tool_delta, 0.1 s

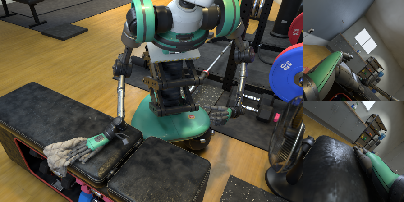R -277 861 690, -35 90 -25, -74 -43 -51, 32, tips 55 104 75, 28 145 95, 6 157 98, -17 146 96, -36 122 87. L 290 700 868, -99 -17 -1, -6 29 96, 96, tips 15 12 123, 21 -106 124, 4 -106 125, -13 -107 122, -28 -104 102. Camera 1268, 1 59 80, 100 -1 0

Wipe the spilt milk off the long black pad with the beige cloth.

R479465492501500502497t500500500i497498503m498495506r499497503l496498501 L500500501500500500500
